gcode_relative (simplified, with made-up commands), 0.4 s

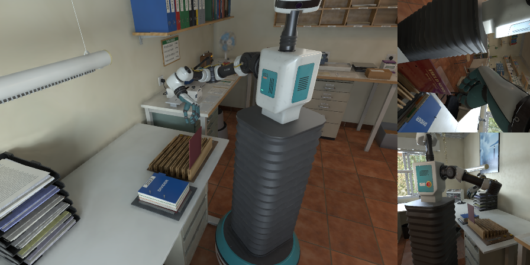R 336 -240 347, 40 41 -82, -72 69 0, 13, tips 15 32 124, 21 61 126, 4 61 126, -12 62 122, -27 63 109. Base. Camera 748 658 864, -39 -77 -51, -88 47 -4

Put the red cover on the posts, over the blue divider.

M100 (base) -56.1 -11.4 -4.8
